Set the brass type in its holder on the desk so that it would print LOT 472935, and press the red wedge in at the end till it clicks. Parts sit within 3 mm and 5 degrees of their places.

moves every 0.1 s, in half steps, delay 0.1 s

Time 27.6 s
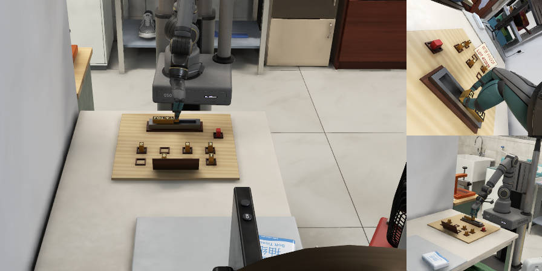C534 R486737636486599499504499400009t513523604i514550606m506537553e494638720

R496514497
hold
R498504498
Rt502510498m500501499
hold
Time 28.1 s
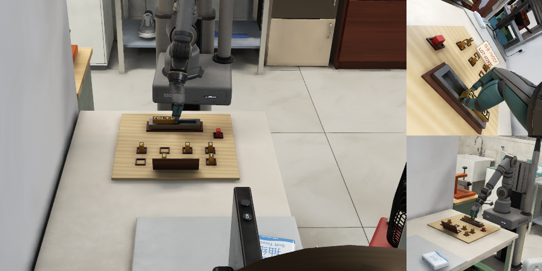C534 R485740636486599499504499400009t513523604i514550606m506537553e494638718

hold
hold
R498502500t501508498i501492497
Rt500503499i500497499
Rt500499500i500501500
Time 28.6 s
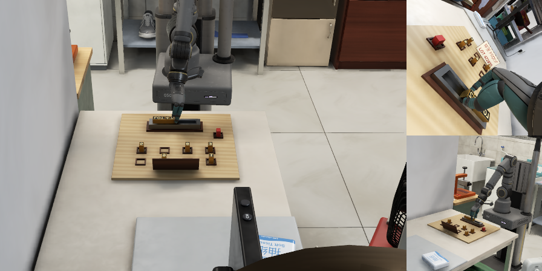C534 R485741636486599499504499400009t514523604i514550606m506538553e494638717

R498502500t500499500i500501500
Rt500498500i500502500
R498498500t500498500i500502500
R498486500t500494500i500507500m500500501
R498474498t500490500i500513500m500499503
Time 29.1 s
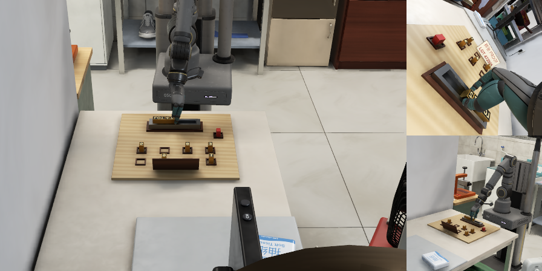C534 R485741636486599499504499400013t514520604i513553606m506538552e494638717

R499470492t499491500i500512500m500500505
R498476484500500498500t499496500m500500505
R495482477m499500505
R494488473m499499504
R494488471500500498500m500499504
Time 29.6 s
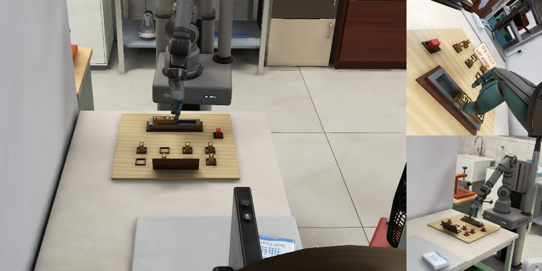C534 R485737635486599499504499400028t513512604i513566606m506538558e493638719

R494490471
R494488471501500496500
R494486469e488502482
R493490465e501504476
R493496463498500498500
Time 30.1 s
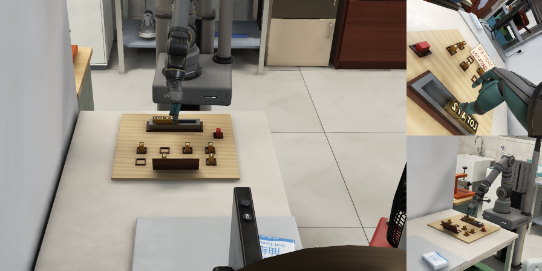C534 R484734629488599499504500400027t513512604i513566606m506537562e489638716

R492502458499500496500
R494504459
R494502461501500496500
R495500463501500496500
R493500463501500496500
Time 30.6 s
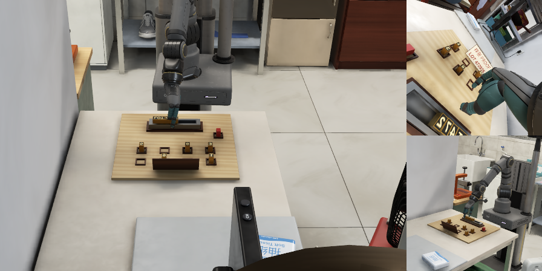C534 R483734622489599499504499400027t513512604i513566606m506537562e492639710

R490498442501500494500e515516450
R485498409501500490500e526532421
R483500380502500488500e535550396
R479502364500500488500e539568384
R482508372497500490500e536576392
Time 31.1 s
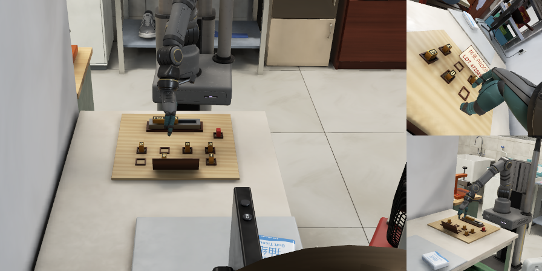C534 R481734608494600501503501400027t513512604i513566606m506537562e496644698

R485514393497498492500e530574407
R491518424e520560432
R492518456e514540458
R495514481e511524479
R499510494e509512491
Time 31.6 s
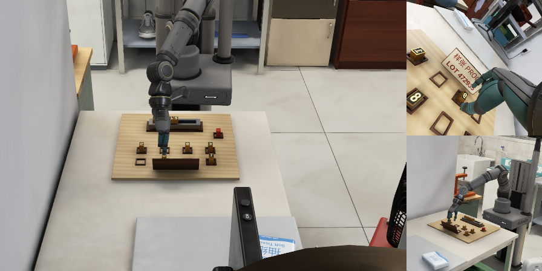C534 R478737589499600500504500400027t513512604i513566606m506537562e501657680

Re511508495
hold
hold
hold
hold
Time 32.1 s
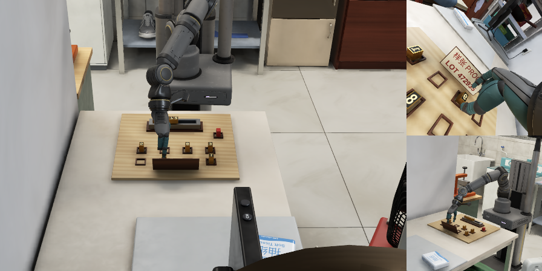C534 R478738588500600500504500400027t513512604i513566606m506537562e503659679

R500510502500502498500t499504500i499496499e509508495
R500520502t499505500i499495499e511514492
R500526502t500505500i500495500e512518490
R500526500t500504500i500495500e510516489
R498520500t500504500i500496500e509514491
R498516500t500504500i500495500e511512492
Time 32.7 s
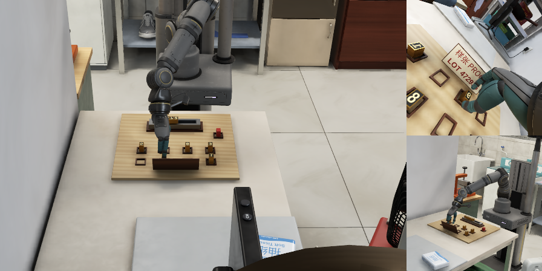C534 R478742588500600500503500400019t513517604i513561605m506537562e505661678

Rt500504500i500495500e511512494
R500506500t500504500i500495500
Rt500504500i500495500
Rt500504500i500495500
Rt500504500i501495500
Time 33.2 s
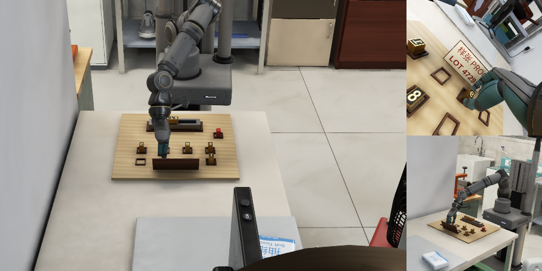C534 R478744588500600500503500400011t513522605i513554605m506537562e507663677

Rt500502499i500497499
Rt500507498i501494498m500500499
R498498500t501511497i502490496m500500497
R498486500e512504502
R500468502t501511497i501490497m500500497e521504507
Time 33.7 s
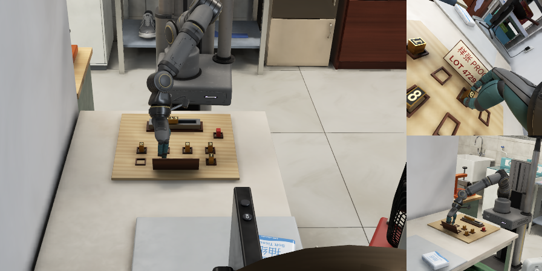C534 R478744588500600500503500400008t513524604i513552605m506537561e507663677

R503444510i501490497m500500497e534500517
R507428523e534484531
R512434556m500500497
R519454590
R524476617
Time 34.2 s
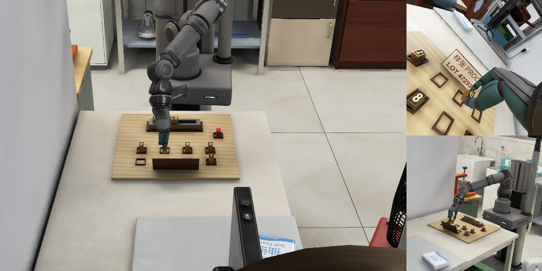C534 R479734591500600500503500400008t513524604i513552605m506537557e512661681

R527492631m500500498
R529498636
R529502636
R527504631m500501498
R526508625e475462616
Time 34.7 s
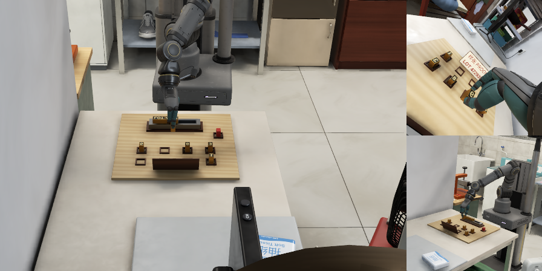C534 R484731615500600499503499400008t513524604i513552605m506537554e511646703

R523510604e490480594
R519512581
R511510552
R506508531
hold
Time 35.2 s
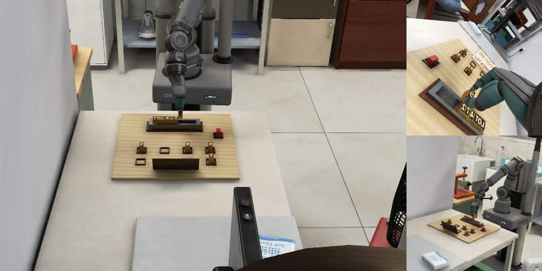C534 R489732635500600499503499400008t513524604i513552605m506538553e509641721

R499504506
R500502502502498500500
hold
hold
R498500498
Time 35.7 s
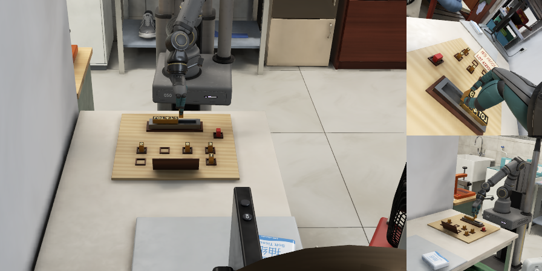C534 R489733637500600500504500400008t513524604i513552605m506538553e509641722

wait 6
R498498498
hold
hold
hold
R498502500
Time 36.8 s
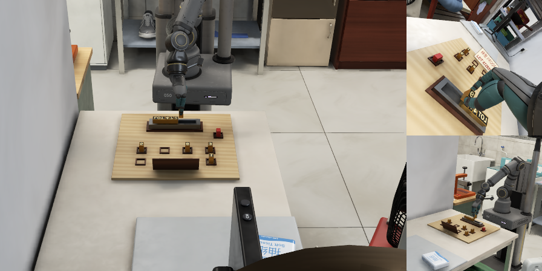C534 R489733637500600500504500400008t513524604i513552605m506538553e509641722

R498508500498502500500
R498516500
R498524500
R498530500
R498530500
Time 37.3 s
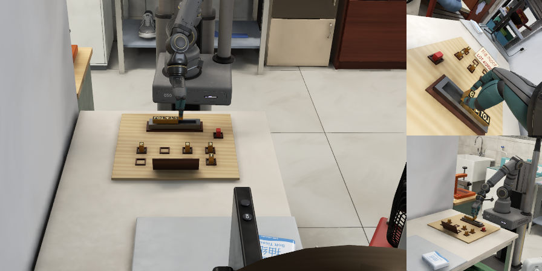C534 R489736637500600499503499400008t513524604i513552605m506538553e506640721

R496526499
R496522499
R496516499
R496510499
hold
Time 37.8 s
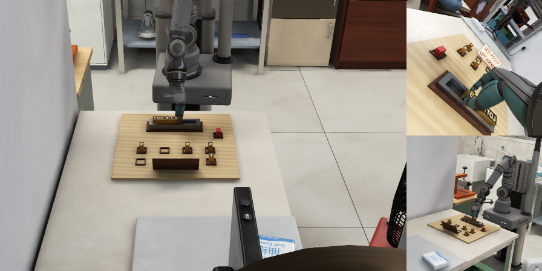C534 R489740637500600499503499400008t513524604i513552605m506538553e493638718

R498502500
hold
hold
hold
hold
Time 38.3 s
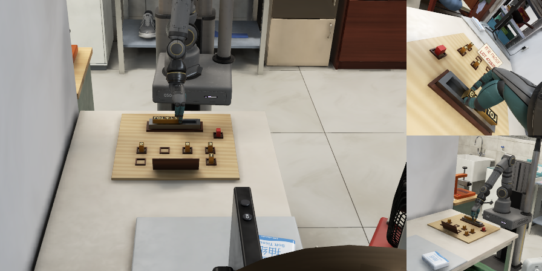C534 R488741637500600499503499400008t513524604i513552605m506538553e490638717

R498502500t501505499i501495499
R500504500t500499500i500499500
Ri500501500
Rt500498500i500501500
Rt500498500i500502500
R498498500t500497500i500503500
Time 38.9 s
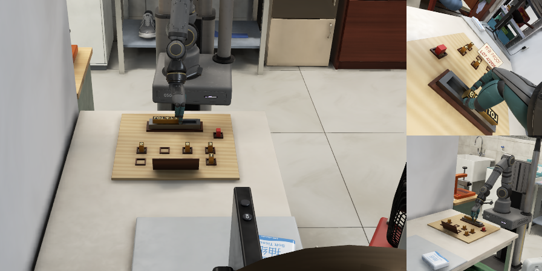C534 R488741637500600499503499400011t513522604i513553605m506538553e489638717

R498486498t500492500i500511500m500498503
R501472494t500491500i500514499m500498506
R513460480t500493500i500510500m500499507
R530458460
R548468434m499501504e570520474
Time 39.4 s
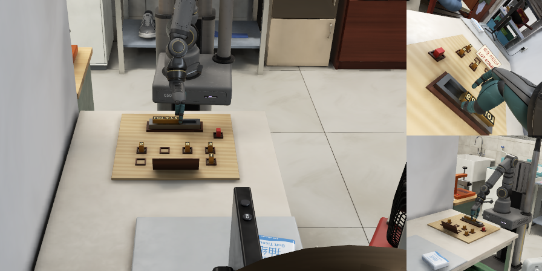C534 R489738636500600499503499400025t513514604i513566605m506536558e497639719

R563480412e576532448
R573492397e589544432
R578500392m500500501
R578506394
R573510401500498498500
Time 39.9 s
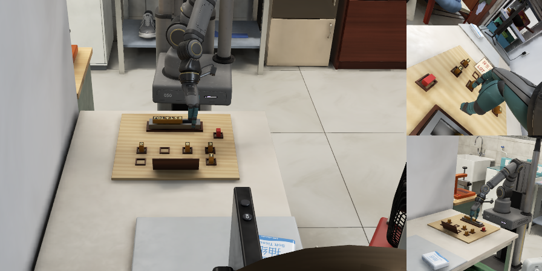C534 R501733620499600500503500400027t513512604i513567605m505537562e514645710

R560516420
R545520442
R525520465
R512514484
R503508492
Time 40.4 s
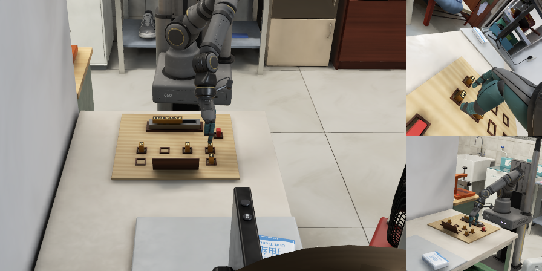C534 R512737605500600501504501400027t513512604i513567605m505537562e525656699

R500504498
hold
hold
hold
hold
hold
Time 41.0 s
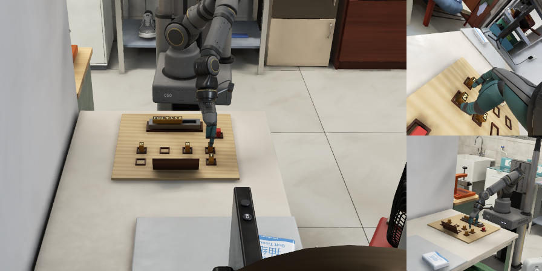C534 R513738604500600500504500400027t513512604i513567605m505537562e525657698

R498508500t500505500i500495500
R498518502500502500500
R498526502t500505500i500495500
R498526502t500504500i500494500
R498520500t500504500
R498516500t500504500i500494500
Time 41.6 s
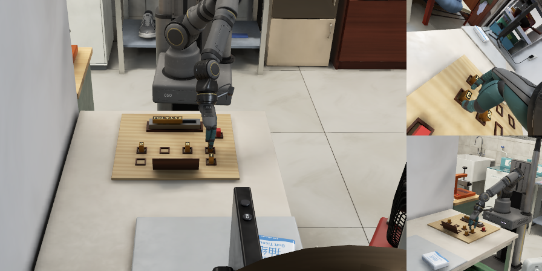C534 R513742604500600500503500400018t513518604i513560606m505537562e525657697

Rt500504500i500494500
Rt500504500i500494500
R500502500t499504500i500494500
Rt499504500i500494500
Rt500501499i500497499
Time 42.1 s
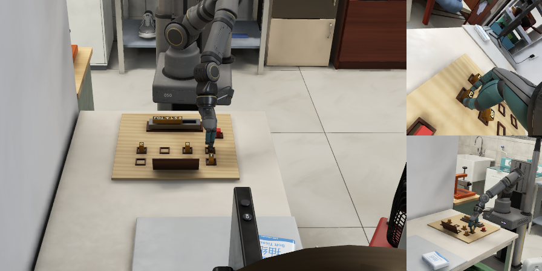C534 R513744604500600500503500400010t513523605i513553606m505537562e525658696

R498500500t501505499i501494498
Rt501509497i502490496m500500497
R498498500t501511497i502489496
R498486500
R498470502t501511497m500500497
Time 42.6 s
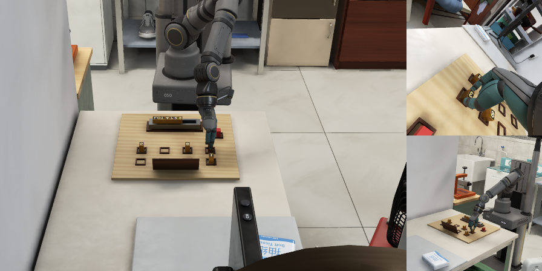C534 R513744604500600500503500400008t513523604i513551605m505537560e525658696

R495446507i502489497
R487430520m500500497
R469436548
R448454577
R435476600i501489496m500500498
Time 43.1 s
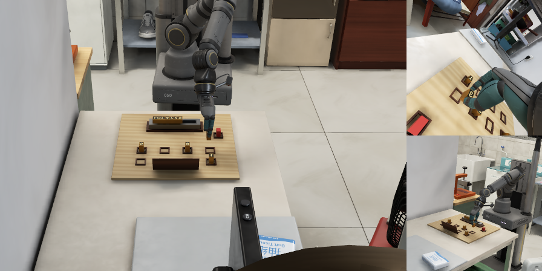C534 R510733608500600499503499400008t513524604i514551606m505537556e524654702

R429492611
R429500611502498500500
R434506606m500500498e432462577
R445510589
R458512569
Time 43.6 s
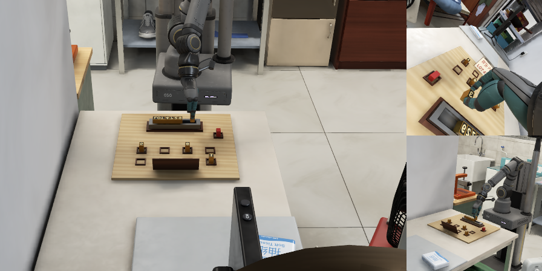C534 R497731629500600499504499400008t513524604i514551605m505537554e509642718

R473510545
R484508526
hold
hold
hold
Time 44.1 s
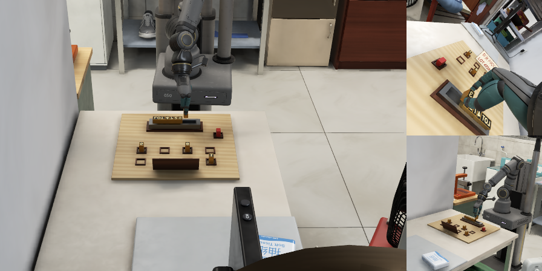C534 R493733637500600500504500400008t513524604i514551605m505537553e506640724

R498500500
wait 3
R498504498
R498508498
R498516498t502511497m500501500
R498524500
R498530500500502500500
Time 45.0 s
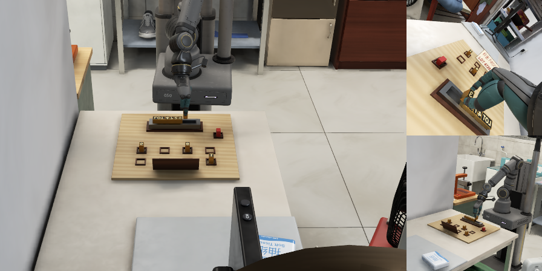C534 R493734637500600500504500400008t513524604i514551605m505537553e504640723

R498530500
R498526500
R496522499
R494516499
R494510499
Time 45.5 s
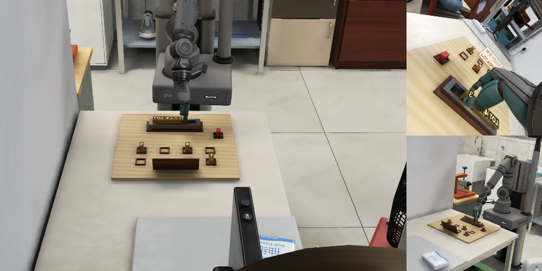C534 R492739637500600500503500400009t514523604i514551605m505538553e493638719

hold
R498502500
hold
hold
hold
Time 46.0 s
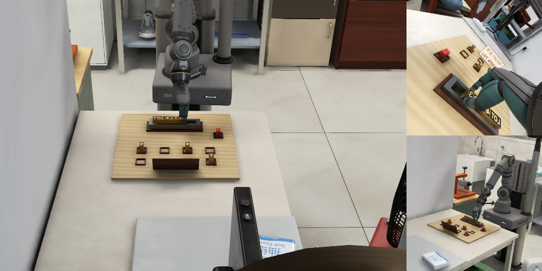C534 R492741637500600500503500400009t514523604i514551605m505538553e490638718

hold
Rt501505499i501495499
R500502500t500501500i500499500
Rt500499500i500501500
Rt500498500i500501500
Rt500498500i500502500
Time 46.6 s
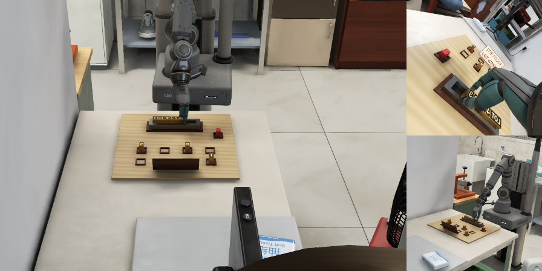C534 R492741637500600500503500400010t514522604i514552606m505538553e489638718

R498498498t500497500i500503500
R498484498t500492500i500512499m500499503e516500512
R497470493t499490500i499515499m500500505e535500521
R479460477t499493500i499510499m500500505e527500510
R459462460502500500500i499504500m500500505
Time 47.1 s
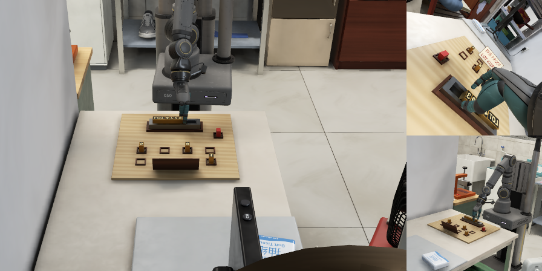C534 R492738636500600499503499400025t513514604i513565605m505537556e491638719

R450474452m500499504
R456482453500500500500m500499504
R464490458e417504476
R467494461e421506474
R467500463e424502469
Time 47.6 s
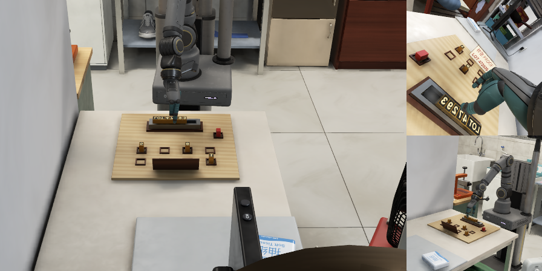C534 R484733628500600500503500400027t513512604i512566605m505536562e487639716

R465508463e442510465
R453506449e451516459
R434502428e441526445
R414502409500498500500e431536433
R405506401e427546429
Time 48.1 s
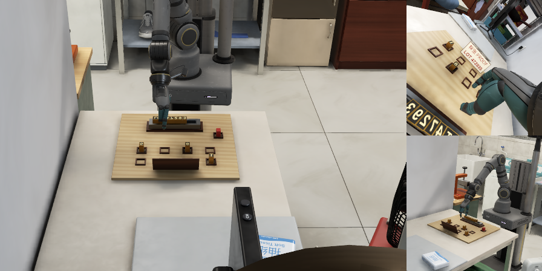C534 R475734618500600500503500400027t513512604i512566605m505536562e474641709

R414512411e437548434
R432518427e449546444
R454522453500500502500e465534461
R475520474
R490514488
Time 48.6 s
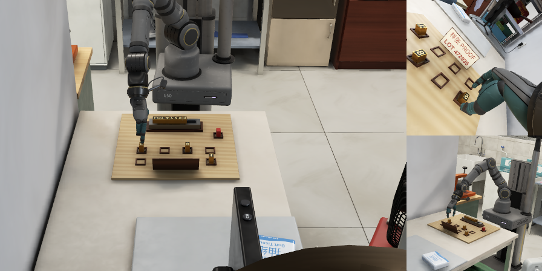C534 R461737603500600500504500400027t513512604i512566605m505536562e461649697

R497508495
hold
hold
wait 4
R500508500500502500500t500501500i500499500
R500516500t500505500i500495500
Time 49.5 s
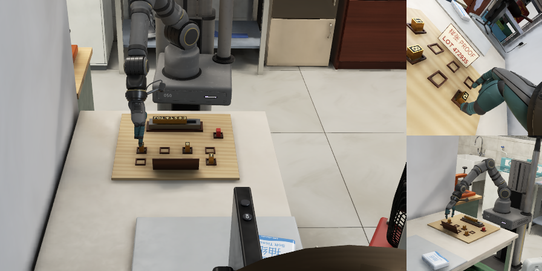C534 R460738602500600500504500400027t513512604i512566605m505536562e460651695

R502524500
R502524500t500505500i500495500
R500520500t500504500i500495500
R500516500t500504500i500495500
R500510500t500504500i500495500
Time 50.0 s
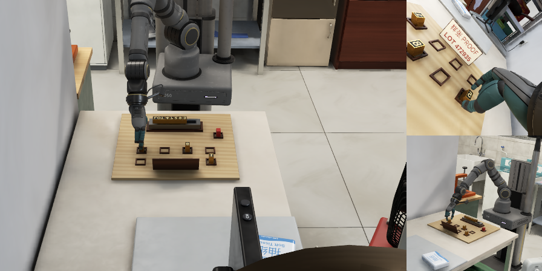C534 R460742602500600500503500400018t513518604i513560605m505536562e460652693

R500506500t500504500i500495500
Rt499504500i500495500
Rt499504500i500495500
Rt500504500i501495500
Rt500502500i500498500
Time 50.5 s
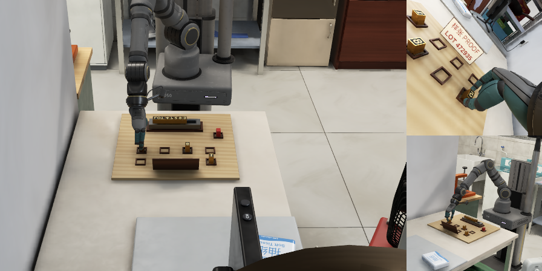C534 R460743602500600500503500400010t512523605i513553606m505536562e460652693

Rt501504499i501496499
R500498500t501508498i501492497m500500498
R500486500t501511497i502489496m500500497
R502470500
R507446507t501512497i502489497m500500497
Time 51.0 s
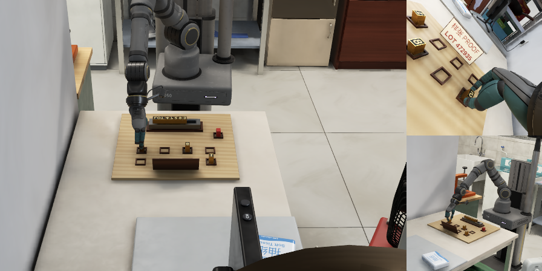C534 R460743602500600500503500400008t513524604i513551605m505537560e460652693

R518430517m500500497
R542438543
R567456566500500498500
R587478583t501511497m500500497
R594492590
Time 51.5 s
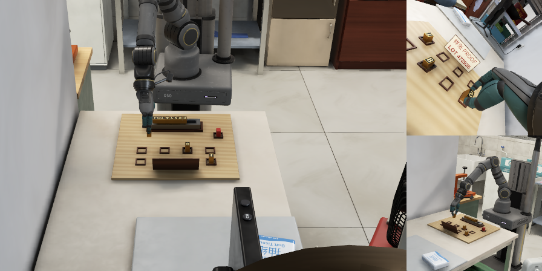C534 R467732609500600499503499400008t513524605i514552606m505537557e466646701

R598498593
R596500593m500500498
R585502585502498500500
R572504575
R562506563t502511497m500501499
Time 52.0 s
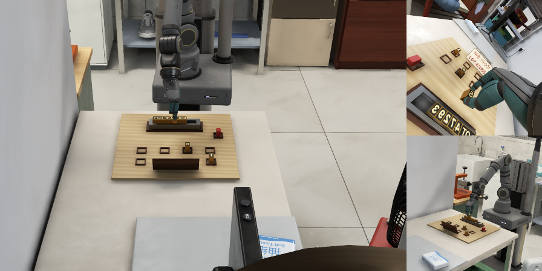C534 R486731627500600500503500400008t513524605i514552606m506537554e483638715

R553504552500500500500
R544502543
R530504529
R518506517
R507506507
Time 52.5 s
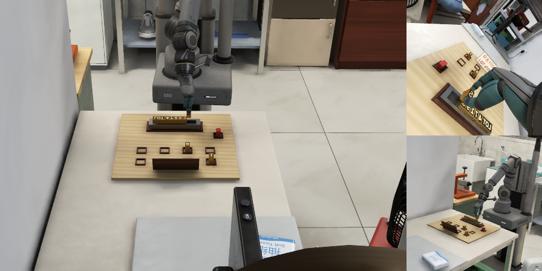C534 R495732636499600500504500400008t513524605i514552606m506538553e499639724

hold
hold
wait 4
R498502500
R498506500
R498516500
